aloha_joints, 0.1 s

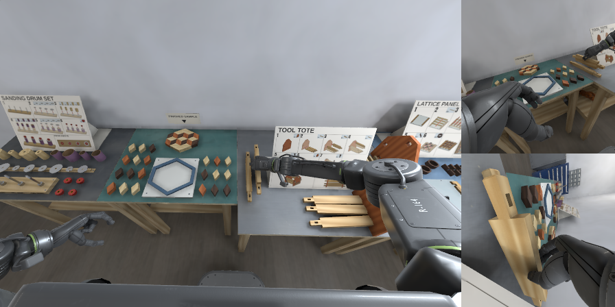R joints 66 32 -113 69 31 3 -7, 598 -119 74, 64 -1 -77, 2 100 0, 13, tips 13 26 104, 20 51 105, 6 52 105, -8 33 50, -17 32 46. L joints 79 120 -124 123 -42 21 137, 253 380 205, -1 -51 -86, -100 2 0, 42, tips 13 -12 105, 20 -67 105, 5 -67 105, -8 -34 55, -18 -33 50. Torso joints 923. Base. Camera 129 3 737, 63 1 -78, 2 -100 0
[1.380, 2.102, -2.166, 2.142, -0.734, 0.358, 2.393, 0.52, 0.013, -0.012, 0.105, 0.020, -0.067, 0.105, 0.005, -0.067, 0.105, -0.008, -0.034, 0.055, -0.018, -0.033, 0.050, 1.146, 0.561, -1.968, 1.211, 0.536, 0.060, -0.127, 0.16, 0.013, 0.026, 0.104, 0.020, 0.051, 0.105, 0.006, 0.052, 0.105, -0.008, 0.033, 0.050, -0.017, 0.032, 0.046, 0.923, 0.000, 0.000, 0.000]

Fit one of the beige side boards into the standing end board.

[1.380, 2.103, -2.167, 2.142, -0.734, 0.358, 2.393, 0.52, 0.013, -0.012, 0.105, 0.020, -0.067, 0.105, 0.005, -0.067, 0.105, -0.008, -0.034, 0.055, -0.017, -0.033, 0.049, 1.192, 0.659, -1.858, 1.444, 0.533, -0.161, -0.102, 0.00, 0.016, 0.051, 0.094, 0.018, 0.038, 0.100, 0.005, 0.040, 0.100, -0.008, 0.033, 0.050, -0.016, 0.032, 0.046, 0.923, 0.000, 0.000, 0.000]
